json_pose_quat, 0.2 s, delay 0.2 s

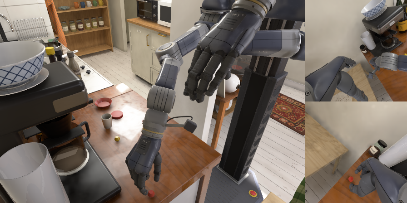R 683 112 965, -5 16 -99, 96 27 0, 21, tips 15 22 124, 15 72 125, 7 43 74, -10 40 66, -21 39 60. L 564 161 1264, 0 0 -100, -100 0 0, 96, tips 15 12 123, 21 -106 124, 4 -106 125, -13 -107 122, -28 -104 102. Camera 881 381 1462, -51 -66 -56, -79 61 -1
{"right": {"position": [0.683, 0.112, 0.965], "rotation": [0.066, -0.604, -0.793, -0.048], "gripper": 0.021, "thumb": [0.015, 0.022, 0.124], "index": [0.015, 0.072, 0.125], "middle": [0.007, 0.043, 0.074], "ring": [-0.010, 0.040, 0.066], "little": [-0.021, 0.039, 0.060]}, "left": {"position": [0.564, 0.161, 1.264], "rotation": [0.002, 0.707, -0.708, 0.000], "gripper": 0.096, "thumb": [0.015, 0.012, 0.123], "index": [0.021, -0.106, 0.124], "middle": [0.004, -0.106, 0.125], "ring": [-0.013, -0.107, 0.122], "little": [-0.028, -0.104, 0.102]}}

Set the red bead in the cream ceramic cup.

{"right": {"position": [0.685, 0.117, 0.965], "rotation": [0.067, -0.607, -0.790, -0.052], "gripper": 0.020, "index": [0.015, 0.071, 0.125], "middle": [0.006, 0.043, 0.073], "ring": [-0.009, 0.040, 0.066], "little": [-0.021, 0.040, 0.059]}, "left": {"position": [0.564, 0.166, 1.268], "rotation": [0.000, 0.707, -0.707, -0.001]}}
